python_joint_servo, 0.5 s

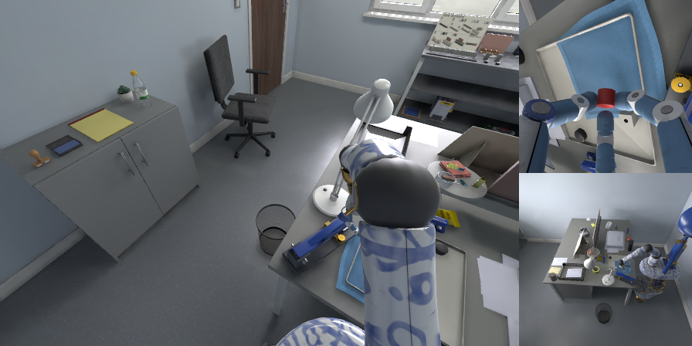R joints -40 38 -21 93 -10 73 -16, 468 88 154, -20 -48 -85, 71 53 -47, 14, tips 0 -17 146, 14 9 146, -10 6 144. Torso joints 478. Base. Head 31 46. Camera 9 193 764, 59 36 -72, 52 -85 0
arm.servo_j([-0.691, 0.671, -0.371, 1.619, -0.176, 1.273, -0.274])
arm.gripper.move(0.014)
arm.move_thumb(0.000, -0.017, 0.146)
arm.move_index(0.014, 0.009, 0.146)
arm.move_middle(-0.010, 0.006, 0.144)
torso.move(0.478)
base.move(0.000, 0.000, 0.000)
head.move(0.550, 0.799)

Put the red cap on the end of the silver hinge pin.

arm.servo_j([-0.699, 0.629, -0.238, 1.634, -0.174, 1.278, -0.523])
arm.move_thumb(0.000, -0.016, 0.146)
arm.move_index(0.013, 0.006, 0.145)
arm.move_middle(-0.013, 0.007, 0.146)
